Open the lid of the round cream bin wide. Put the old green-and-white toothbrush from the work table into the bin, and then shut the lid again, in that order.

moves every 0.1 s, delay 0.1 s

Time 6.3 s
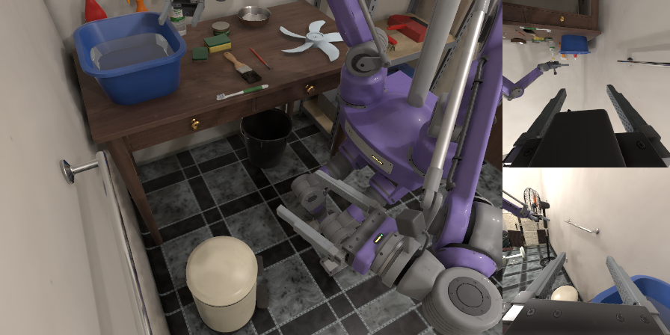C549 R453602471490507401400500510080e547560493 L523603329431507572429510431080e606558370

hold
R501501500501501500500 L499504501499500500500
R502502500502501499500 L499509503497501501500
R504504499503503497500 L498519507493502503500
R507507498505505496500 L496530511490503504500
R510509497508507495500 L496540513487504504500
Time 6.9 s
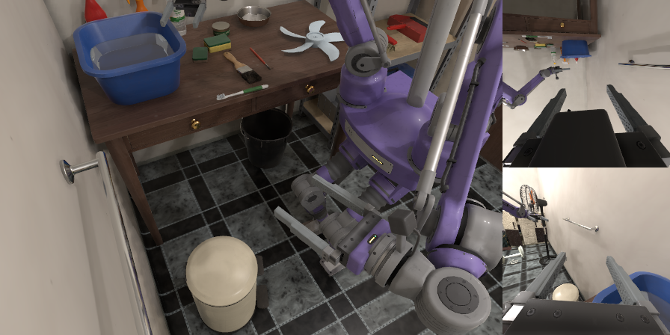C549 R454603471487511401401502513080e548559493 L522609331432510573427503431080e605558370

R512512497510508493500 L496546515484505505500
R514513497511509492500 L497549516483506506500
R515513498511510492500 L497550516483507506500
R515513498511510493500 L498550515483508506500
R515514499511510493500 L498550515483508505500
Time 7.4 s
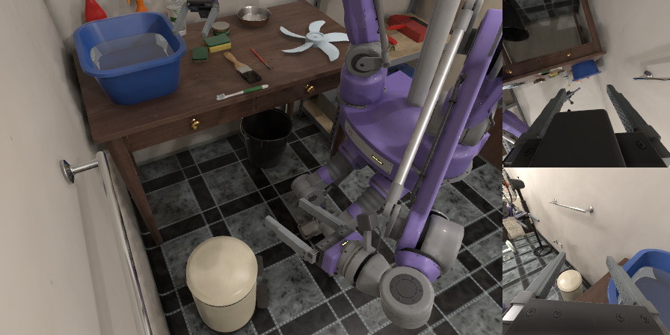C549 R461610470474531408405511530080e562552486 L520634339438524575422476443080e600562367

R515514500511510492500 L498550515483508505500
R516513500511510492496 L498550515483508506500
R517513500511509493500 L498550513483508506500
R517513501511509493489 L498549513484508505500
R517513502511510493500 L498549513484508505500
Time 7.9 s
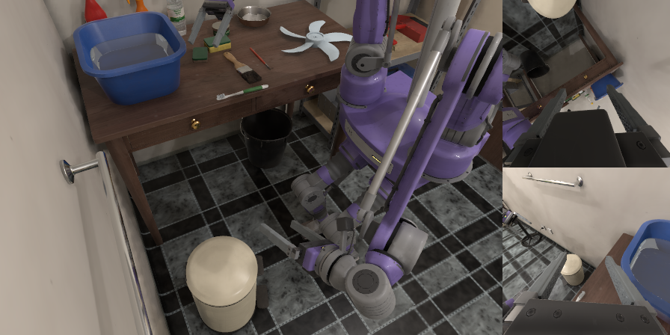C549 R471618470464554424415515551069e581546478 L519664348446542573419451468080e592569362

R518512502511510492494 L498549513483508505500
R519512502511510492500 L498549512483508505500
R520512504511510493493 L498549511484508506500
R522511505511511493500 L497549511484509506500
R523510507511511493493 L497548511483509505500
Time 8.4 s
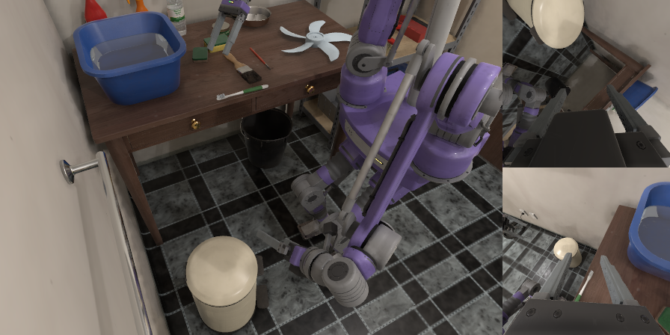C549 R480624471460571442427514567056e595546473 L518688354451556567422438494080e586576359

R525510510510511493500 L497548511483508505500
R527510512510511493493 L497547511484508505500
R529508514510511493500 L497547510484509505500
R531507516510511493500 L497547510484509505500
R529507517509510494500 L497546510484508505500
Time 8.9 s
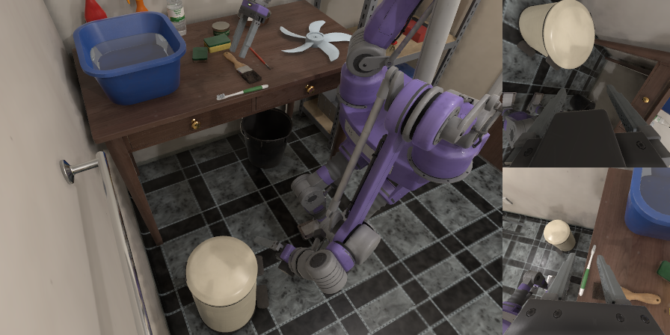C549 R495629477461585466445508583042e614549469 L516714359454569555431433526080e577588358

R527506515508509494500 L497543509485508505500
R523505513507508495500 L496536507487507504500
R519504510506507496497 L497529505489505503500
R513502508504505497497 L498521504492504502500
R509501505502503498497 L499514503495503501500
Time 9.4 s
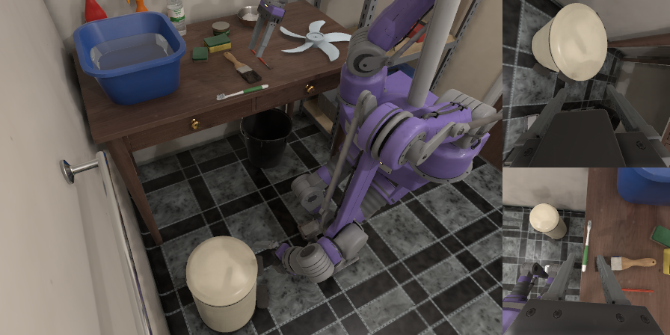C549 R507631484465592483459501591039e627554467 L515733363454578543441437550080e568601358

R505501503 L499507502
R502501501 L500503500
R500500500501500500500
hold
hold
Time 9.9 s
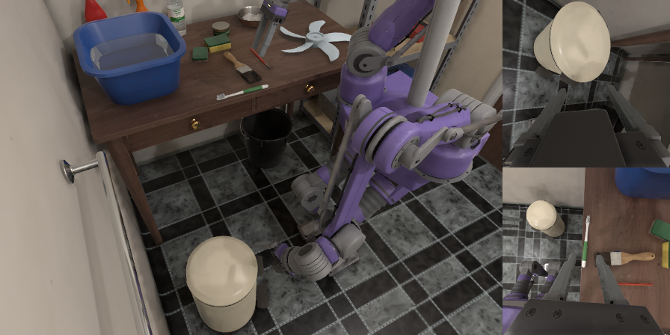C549 R509632486465593485460500592039e629555466 L514736364455579542442438553080e567604359

hold
R500501500
R500505500e499504500 L501505501e500505500
R500513500e499511500 L501513501e500513501
R500520500e498518499 L500521500e500520501
R500525500e497519500 L500526500e499525500
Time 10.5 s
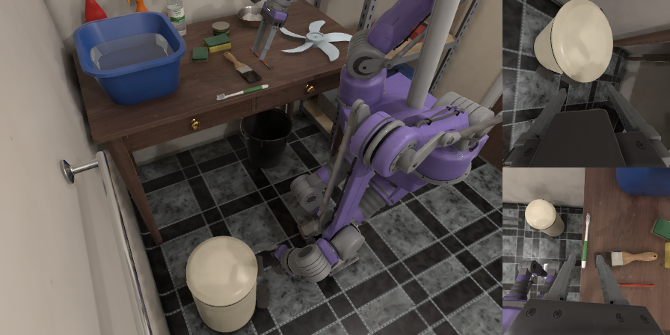C549 R509636486465593485460500592039e629557466 L515740364455579542442438553080e567606359

R500525500e497519499 L500525500e499524500
R500522500e498520498 L500521500e500520500
R500520500e498521497 L500519500e500519501
R500519500e498522497 L499519500e500518501
R500519500e498521496 L499519500e499518500
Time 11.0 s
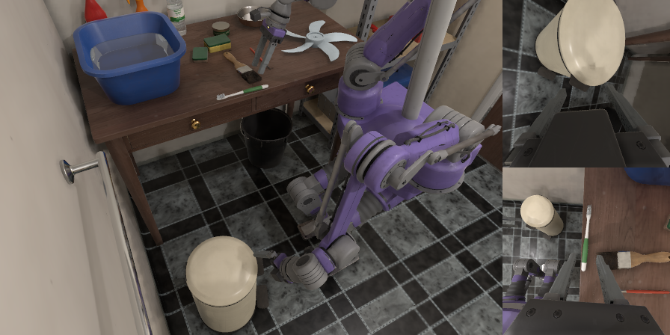C549 R509649486465593485460500592039e628570465 L515754364455579542442438553080e566620359

R500518500e498521496 L499518499e499517500
R500514500e499523494 L500514499e500513501
Re500519494 L500506500e501505502
hold
hold
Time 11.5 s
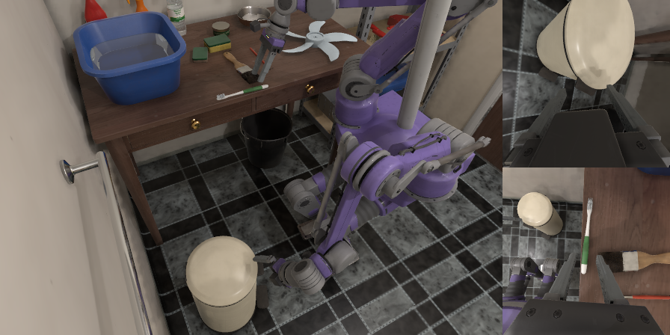C549 R509654486465593485460500592039e628579463 L514759364455579542442438553080e566626359

hold
hold
R499504499500500500488 L498502502500500501500
R497507498 L496505505
R494513497500501499500 L492510510502500502500
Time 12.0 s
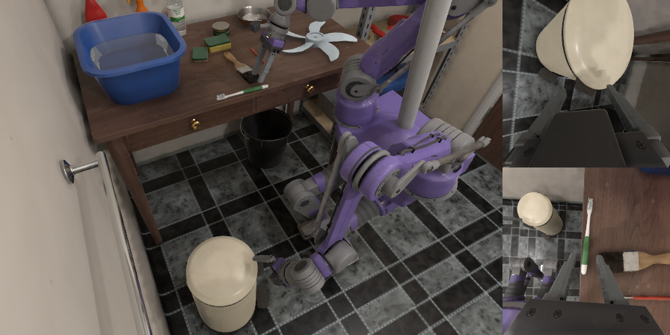C549 R509655485465593485460500592039e628579463 L514760365454578542442438553080e566626359

R492519497 L488514513503500503500
R492520496 L487515513502500503500
R493517497 L489513511502500503500
R495512498 L493510508
R497508499 L496507505
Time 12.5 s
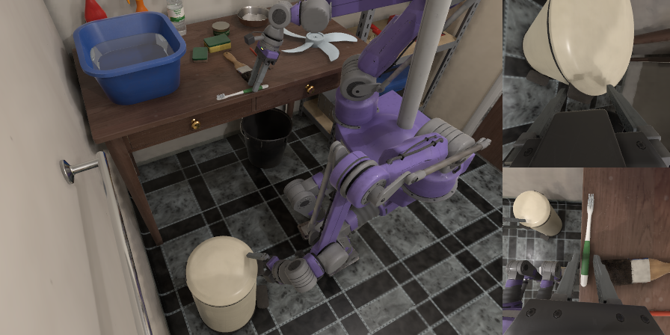C549 R505664484466593485461500592027e623575467 L508766371451574545445433551080e562634360

L498503502
L499501500
R501501500500500500473
R500501500
R500500500
hold
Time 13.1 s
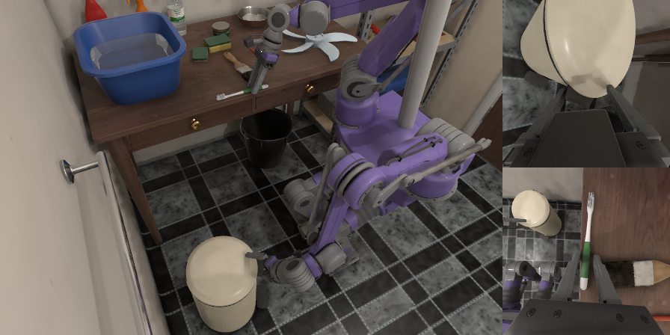C549 R505666483466593486461500592021e621575468 L507768372450574545446433550080e562637361

hold
hold
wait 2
R500496500 L500497500
R499490499 L499493500501499498500
R498482495 L498488499502496497500
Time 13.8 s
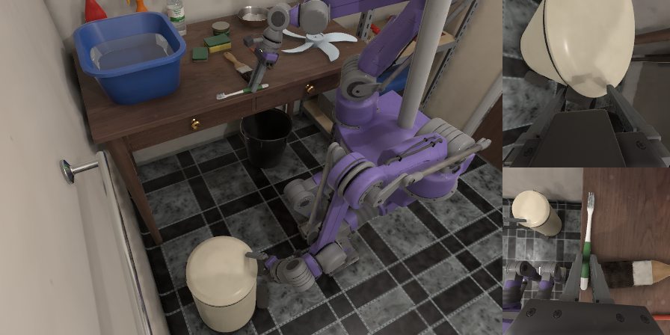C549 R505665483466593486461500592014e621575468 L507767371451574545445433550080e562636361

R497479489500498500500 L497484499503494496500
R494489476500496499500 L495478498504491495500
R491504463501494498500 L493471497504489493495
R490518456502492498500 L490464496505486492500
R490526454501492498500 L487458495505485491488
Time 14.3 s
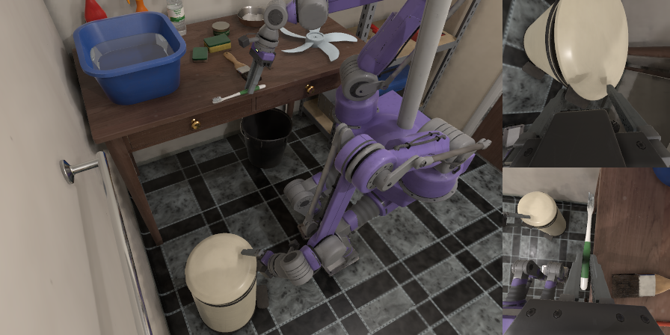C549 R501661471469594485455499589014e622574475 L505755370452577542432437537080e564625363

R490531455501492497500 L482454494505484491500
R490533456501492497500 L476452494504484491492
R491534456501492498500 L472453493503485492500
R491535457501493498500 L468455493503486493492
R492535458501493498500 L463459494502488494500
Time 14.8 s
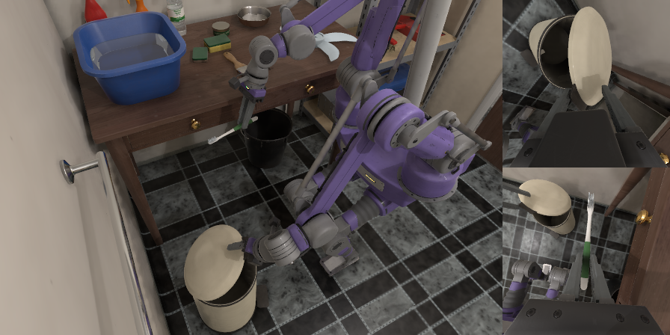C549 R496680445476596484441499581014e595568483 L492728366455582534414449508053e573601374

R492536458501493498500 L458463494501489494492
R492536459502493498500 L454468494500489495500
R492536459502493498500 L452474495500490495494
R492536459502493498500 L449481495499491495500
R492536459501493498500 L448487496499492495500
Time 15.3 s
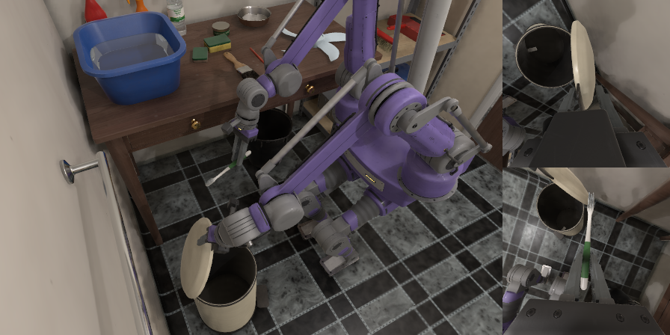C549 R492700422481597485431498573014e568573472 L467712363459587526409460491039e571601379

R492536459501493498500 L451492496499493496500
R492536460502493498500 L456496496499494497500
R493534464502494498500 L464499497499496498500
R494529469501495498500 L472501497499497499500
R496520478500496499500 L481501498499498500500
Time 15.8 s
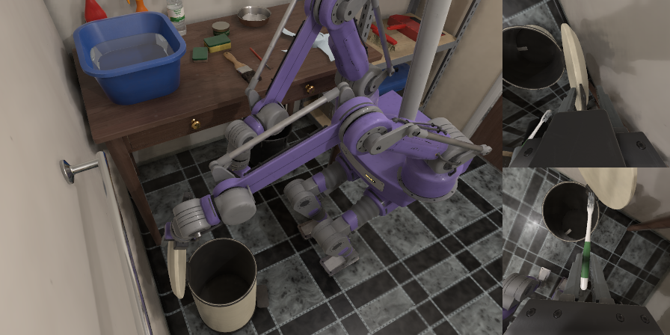C549 R488717404486598486424498565014e553584458 L447710361463590522408466484039e562613379

R497513487 L488500499499498500500
R499506494500499500500 L495500500
hold
hold
hold
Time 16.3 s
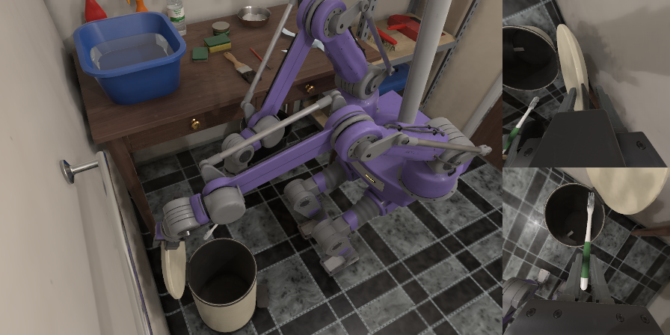C549 R487722399487598486422499562014e548590453 L442710361463591520408466482039e559619379

R499503497501500500500
R498508492501499499500
R497516484501497499500
R495523477501496499500
R494531471502495499500
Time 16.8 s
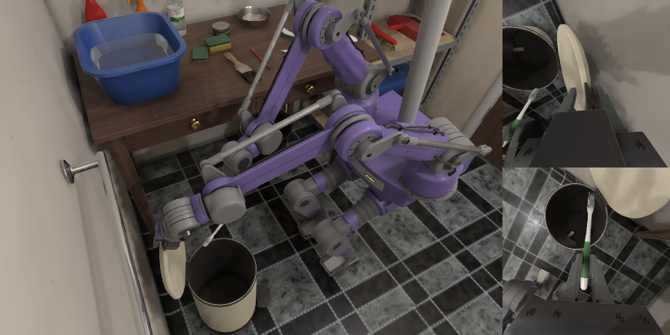C549 R486726394488598487420498560014e545593450 L442710361462591520408466482039e559619379

R494536467502495499500
R494539467501495499500
R494542471501495499500
R496546479501496499500
R497549488
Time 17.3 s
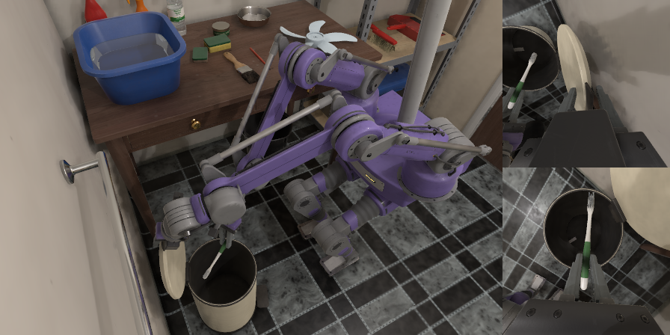C549 R483747378492599489415498553014e537613436 L442710361462591520408466482039e559619379

R499551495
R500551498
R500551500
R500551501
R500548501
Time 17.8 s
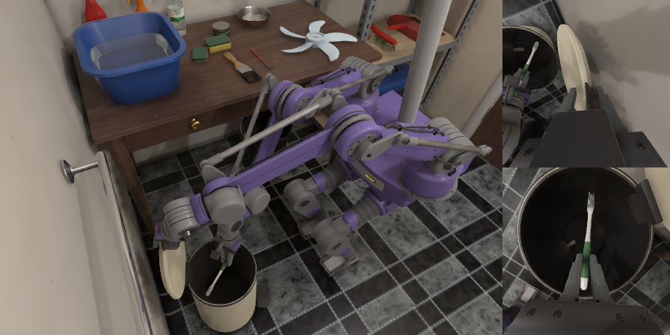C549 R483775375492599489415499552014e531636429 L442710361462591520408466482039e559619379

R500543500
R500535500
R500528500
R500519500
R500511500
